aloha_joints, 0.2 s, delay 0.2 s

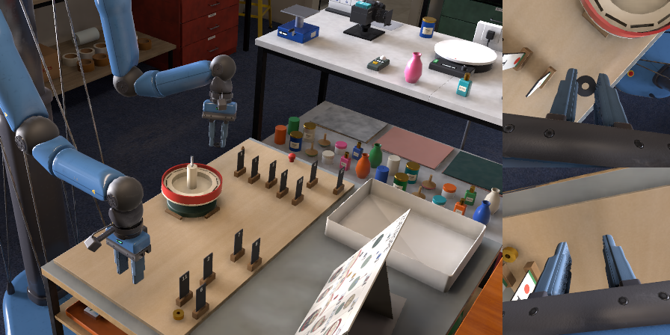R joints 4 29 66 0 -95 -94, 606 -248 83, 0 0 -100, -100 0 0, 40. L joints 20 0 114 18 -110 107, 434 278 135, 15 -25 -96, -87 -50 0, 24. Torso joints 830. Base. Camera 1419 -961 1066, -48 69 -54, 80 60 6
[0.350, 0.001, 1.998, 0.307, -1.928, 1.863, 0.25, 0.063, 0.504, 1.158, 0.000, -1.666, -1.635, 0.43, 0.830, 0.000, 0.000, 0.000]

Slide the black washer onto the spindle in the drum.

[0.076, 0.029, 2.085, 0.290, -1.961, 2.151, 0.01, 0.063, 0.504, 1.158, 0.001, -1.666, -1.635, 0.43, 0.830, 0.000, 0.000, 0.000]
